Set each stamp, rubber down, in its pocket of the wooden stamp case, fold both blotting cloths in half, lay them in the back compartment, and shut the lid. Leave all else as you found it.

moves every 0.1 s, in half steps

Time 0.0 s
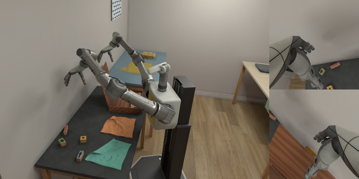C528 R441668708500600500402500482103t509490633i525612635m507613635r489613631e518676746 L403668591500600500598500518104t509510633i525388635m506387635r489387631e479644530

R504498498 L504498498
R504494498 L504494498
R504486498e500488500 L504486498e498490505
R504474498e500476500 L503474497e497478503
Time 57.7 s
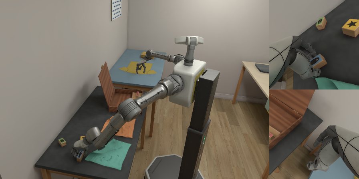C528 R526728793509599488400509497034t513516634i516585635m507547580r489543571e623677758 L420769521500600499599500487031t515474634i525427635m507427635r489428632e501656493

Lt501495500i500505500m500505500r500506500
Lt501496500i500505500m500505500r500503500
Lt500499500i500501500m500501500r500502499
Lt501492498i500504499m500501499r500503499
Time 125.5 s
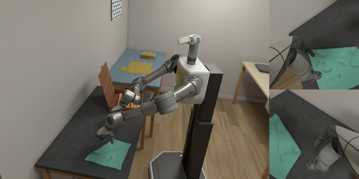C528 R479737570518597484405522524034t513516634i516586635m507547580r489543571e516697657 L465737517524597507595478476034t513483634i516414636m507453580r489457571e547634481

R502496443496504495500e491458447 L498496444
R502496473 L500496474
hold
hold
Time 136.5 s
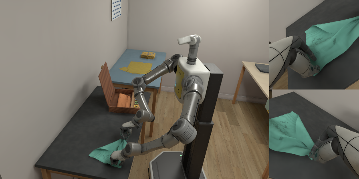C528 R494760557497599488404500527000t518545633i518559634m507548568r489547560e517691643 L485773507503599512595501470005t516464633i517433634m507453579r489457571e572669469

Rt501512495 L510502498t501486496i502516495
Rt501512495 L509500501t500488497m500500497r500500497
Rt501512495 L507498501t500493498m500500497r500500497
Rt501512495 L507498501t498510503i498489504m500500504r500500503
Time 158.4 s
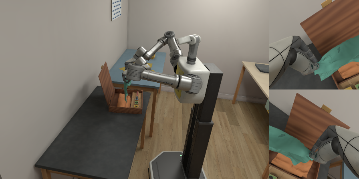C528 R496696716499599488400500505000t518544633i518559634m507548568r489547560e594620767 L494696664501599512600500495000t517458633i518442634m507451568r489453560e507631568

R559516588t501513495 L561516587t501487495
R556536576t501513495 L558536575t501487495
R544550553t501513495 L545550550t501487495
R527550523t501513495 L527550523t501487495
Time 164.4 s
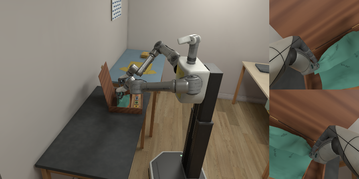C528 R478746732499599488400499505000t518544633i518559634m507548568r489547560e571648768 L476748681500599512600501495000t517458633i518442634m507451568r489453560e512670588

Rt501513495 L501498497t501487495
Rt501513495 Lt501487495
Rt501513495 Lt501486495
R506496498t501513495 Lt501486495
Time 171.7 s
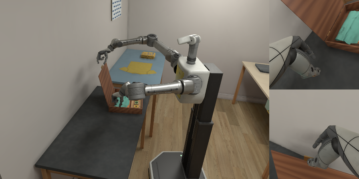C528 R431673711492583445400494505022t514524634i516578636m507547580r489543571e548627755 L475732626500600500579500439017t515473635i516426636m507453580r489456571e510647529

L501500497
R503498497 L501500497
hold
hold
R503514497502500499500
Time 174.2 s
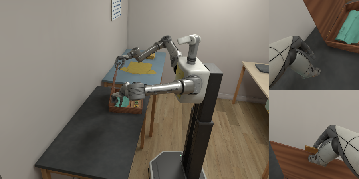C528 R468682709468579448406465505007t516533635i517568636m507547580r489543571e587633770 L475732626500600501579500439017t515473635i516426636m507453580r489456571e510647529

R538506497499498509500
R543510499499498509500
R546512500499500509500
R548512499500500511500
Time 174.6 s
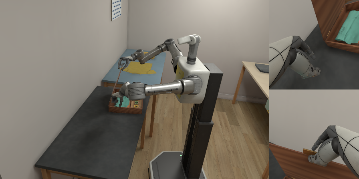C528 R477684709463577448409459504008t516533635i517568636m507547580r489543571e595641772 L475732626500600501579500439017t515473635i516426636m507453580r489456571e510647529

R549512499500500511500
R565522499500500515500
R583534495500500520500
R595544494499500524500
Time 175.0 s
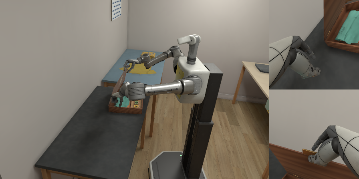C528 R491689708453572449415448504008t516533635i517568636m507547580r489543571e611658773 L475732626500600501579500439017t515473635i516426636m507453580r489456571e510647529

R595550494500498526500
R591558494500498526500
R584564493501498523500
R579570492501498523500
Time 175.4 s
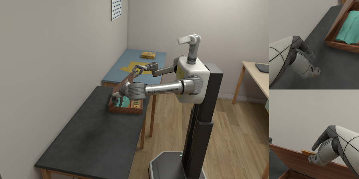C528 R508701708441563450426433504008t515532635i517568636m507547580r489543571e636688761 L475732626500600501579500439017t515473635i516426636m507453580r489456571e510647529

R575576492499498524500t501502499e598638373
R569580493499498524500e582630356
R564584492499496524500e565610351
R558588493499496524500e546588357
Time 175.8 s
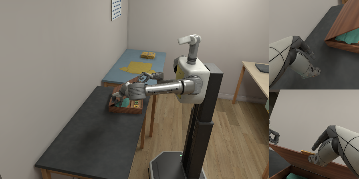C528 R522718707431552450439421503008t516533634i517568636m507547580r489543571e655714731 L475732626500600501579500439017t515473635i516426636m507453580r489456571e510647529

R553592493499496524500e527572369
R544594492501498523500t501503500e508560386
R538596492501498523500e492550405
R532598493499496524500e478544427 L502498499
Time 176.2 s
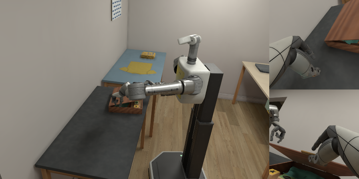C528 R531737707423540451453412502008t516533634i517568636m507547580r489543571e659727705 L475732626500600500579500439017t515473635i516426636m507453580r489456571e510647529

R525600494499496524500
R517588495500498522500
R510570493501498517500
R504548494500498511500
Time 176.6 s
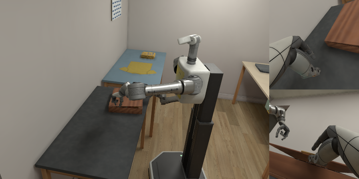C528 R534754707418528450467406502007t516533635i517568636m507547580r489543571e652734696 L475732626500600500579500439017t515473635i516426636m507453580r489456571e510647529

R502534495501498508500e479510507
R501522497t501503499e487504514
R501514497502498504500e492500517
R501510497e492500512
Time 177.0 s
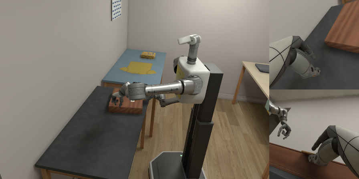C528 R534758706417525450470405501006t516534634i517568636m507547580r489543571e649735698 L475732626500600500579500439017t515473635i516426636m507453580r489456571e510647529

R501510497501500502500e493502505
Rt500500499
Rt500498501
hold
R502500499
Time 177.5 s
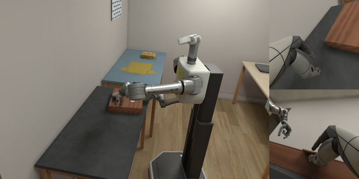C528 R534760706417525450471404501006t516535634i517568636m507547580r489543571e648735698 L475732626500600500579500439017t515473635i516426636m507453580r489456571e510647529

Rt500499500
R504498498
R516498497t499496500i499503500
R533498497t500499500i500500499
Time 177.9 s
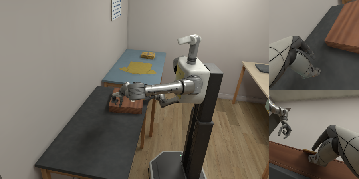C528 R535760706417525450470404501007t516533634i517568636m507547580r489543571e649735698 L475732626500600500579500439017t515473635i516426636m507453580r489456571e510647529

R544492501t500497500i500503500
R545484509t499495500i500506500
R542468523t499491500i500510500
R536452539t498489500i499511500
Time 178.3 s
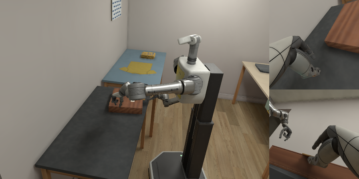C528 R543758708417525450470405501014t515529634i517572636m507547580r489543571e656731698 L475732626500600501579500439017t515473635i516426636m507453580r489456571e510647529

R528450540t498489500i499512500
R520460533t498489499i499511500
R512476517i500508500
Rt499496500
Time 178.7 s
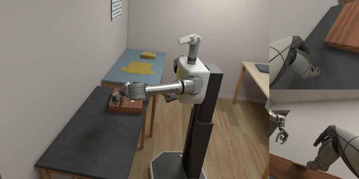C528 R548749716417526450470405501036t513514634i516587635m507547580r489543571e661727702 L475732626500600500579500439017t515473635i516426636m507453580r489456571e510647529

R502496499
hold
hold
hold
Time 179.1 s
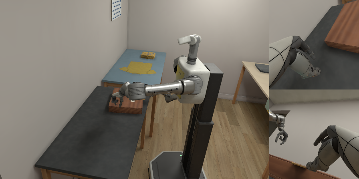C528 R548748716417525450470404501038t512513634i516589635m507547580r489543571e661727702 L475732626500600500579500439017t515473635i516426636m507453580r489456571e510647529

hold
hold
hold
hold
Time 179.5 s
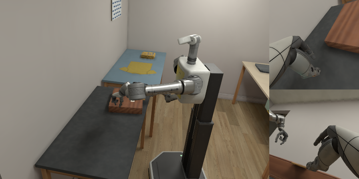C528 R548748716417525450470404501038t512513634i516589635m507547580r489543571e661727702 L475732626500600500579500439017t515473635i516426636m507453580r489456571e510647529

done
